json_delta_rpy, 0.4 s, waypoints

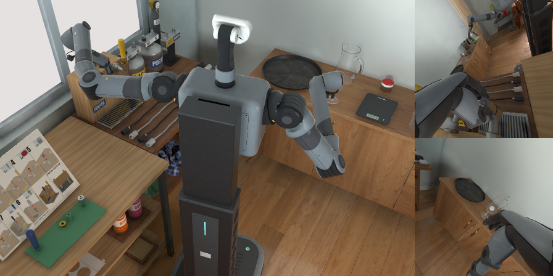R 510 -325 212, 0 0 -100, 100 0 0, 96, tips 17 -13 122, 29 106 123, 6 107 125, -18 107 121. L 301 652 273, 0 -1 -100, -34 94 -1, 25, tips 19 -24 124, 25 -66 125, 6 -66 125, -14 -42 57. Base. Camera -1064 -321 1395, 69 24 -68, 32 -95 -1

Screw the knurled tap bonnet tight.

{"right": {"position": {"x": 1.3, "y": 0.8, "z": -0.5}, "rotation": {"roll": -0.1, "pitch": 0.1, "yaw": 0.0}}, "left": {"position": {"x": 3.1, "y": 0.4, "z": -1.2}, "rotation": {"roll": 0.3, "pitch": 0.1, "yaw": 14.2}, "grip": 0.33, "thumb": {"thumb_x": -0.5, "thumb_y": 3.9, "thumb_z": 0.1}, "index": {"index_x": 0.1, "index_y": -2.9, "index_z": 0.3}, "middle": {"middle_x": 0.0, "middle_y": -3.8, "middle_z": 0.0}, "ring": {"ring_x": 0.1, "ring_y": 0.0, "ring_z": -0.1}}, "base": {"forward": 0.2, "left": 0.0, "turn_left": -0.1}}
